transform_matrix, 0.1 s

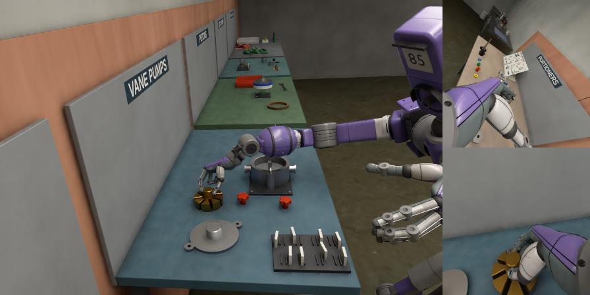R 780 -145 53, 22 61 -76, 94 -35 0, 27, tips 15 26 124, 24 68 125, 5 67 125, -10 41 59. L 400 406 397, 95 -20 -22, -14 -95 29, 96, tips 15 12 123, 21 -106 124, 4 -106 125, -13 -107 122. Base. Camera 572 873 698, 13 -90 -42, -99 -12 -6
right matrix: 0.268 0.938 0.222 0.780 0.714 -0.348 0.608 -0.145 0.647 -0.004 -0.763 0.053; gripper: 0.027; thumb: 0.015 0.026 0.124; index: 0.024 0.068 0.125; middle: 0.005 0.067 0.125; ring: -0.010 0.041 0.059
left matrix: 0.266 -0.135 0.955 0.400 0.248 -0.947 -0.203 0.406 0.932 0.290 -0.218 0.397; gripper: 0.096; thumb: 0.015 0.012 0.123; index: 0.021 -0.106 0.124; middle: 0.004 -0.106 0.125; ring: -0.013 -0.107 0.122
base: 0.000 0.000 0.000

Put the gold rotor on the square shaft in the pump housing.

right matrix: 0.268 0.938 0.222 0.780 0.714 -0.348 0.608 -0.146 0.647 -0.004 -0.762 0.056; gripper: 0.013; thumb: 0.018 0.054 0.114; index: 0.022 0.053 0.121; middle: 0.005 0.055 0.120; ring: -0.010 0.042 0.057
